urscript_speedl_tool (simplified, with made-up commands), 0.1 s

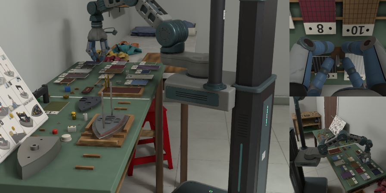R -258 420 2022, 0 100 0, -81 0 -59, 29, tips 0 -23 157, 23 0 157, 0 25 157, -25 0 157. Base. Camera 493, -1 31 95, 100 2 0

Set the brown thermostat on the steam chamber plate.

speedl(in_tool([0.231, 0.120, -0.077, 0.00, 0.00, 0.00]), a=5)
rq_move(233)
set_thumb([0.000, 0.000, 0.000])
set_index([0.000, 0.000, 0.000])
set_middle([0.000, 0.000, 0.000])
set_ring([0.000, 0.000, 0.000])
set_base([0.000, 0.000, 0.00])
